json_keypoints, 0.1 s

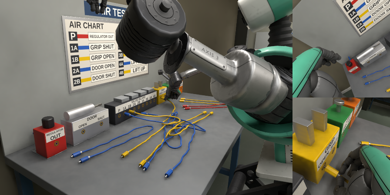R 646 -407 34, 46 1 -89, 6 -100 2, 0, tips 17 35 107, 19 54 109, 6 43 74, -10 40 66, -22 39 59. L 469 239 487, 0 0 -100, -100 0 0, 96, tips 15 12 123, 21 -106 124, 4 -106 125, -13 -107 122, -28 -104 102. Base. Camera 39 727 404, 54 -80 -27, -83 -56 0
{"right": {"points": [591.0, -407.5, 141.3, 645.0, -396.6, 34.2, 646.3, -416.6, 34.6], "thumb": [17.4, 34.8, 107.2], "index": [18.7, 54.5, 109.1], "middle": [6.4, 43.4, 74.0], "ring": [-9.6, 40.2, 66.1], "little": [-21.7, 39.1, 59.1]}, "left": {"points": [469.8, 238.6, 607.4, 411.4, 238.7, 487.6, 527.4, 238.6, 487.2], "thumb": [15.0, 12.0, 123.1], "index": [21.1, -105.7, 124.2], "middle": [4.0, -106.2, 125.3], "ring": [-12.6, -106.9, 121.5], "little": [-28.1, -104.4, 102.2]}, "base": [0.0, 0.0, 0.000]}

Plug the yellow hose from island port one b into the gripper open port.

{"right": {"points": [593.5, -407.3, 140.8, 647.5, -396.4, 33.7, 648.7, -416.3, 34.2], "thumb": [19.4, 51.8, 95.2], "index": [22.7, 37.5, 95.1], "middle": [6.4, 43.4, 71.0], "ring": [-9.6, 40.2, 63.1], "little": [-20.7, 39.1, 56.1]}, "left": {"points": [470.0, 238.8, 607.3, 411.7, 238.9, 487.5, 527.7, 238.8, 487.1]}, "base": [0.1, 0.0, 0.000]}
